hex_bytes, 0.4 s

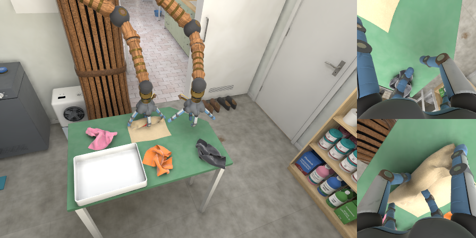R -123 998 960, 1 100 0, 36 -1 -93, 46, tips 0 -33 179, 124 0 174, 0 33 179, -120 0 176. L 171 916 905, 0 100 0, -17 0 99, 30, tips 0 25 179, 146 0 158, 0 -25 179, -146 0 157. Base. Camera 1860, 7 70 71, 100 -9 0

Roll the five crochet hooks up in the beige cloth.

800800800800800800A0C8006898568AD80077D7FF9DC87E70A800759800800800800800800D86800800800800800800800800800800800800800800800
